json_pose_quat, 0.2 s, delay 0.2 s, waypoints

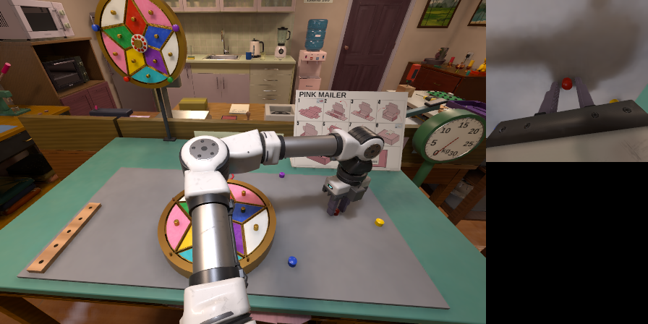R 682 -243 887, 0 0 -100, 40 -92 0, 31. Base. Head 4 35. Camera 258 6 1341, 82 6 -57, 7 -100 0
{"arm": {"position": [0.682, -0.243, 0.887], "rotation": [0.001, -0.979, -0.206, 0.000], "gripper": 0.031}, "base": [0.000, 0.000, 0.000], "head": [0.069, 0.610]}

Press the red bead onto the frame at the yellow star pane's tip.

{"arm": {"position": [0.682, -0.243, 0.881], "rotation": [-0.002, -0.979, -0.202, 0.000]}, "base": [-0.001, 0.000, 0.000]}
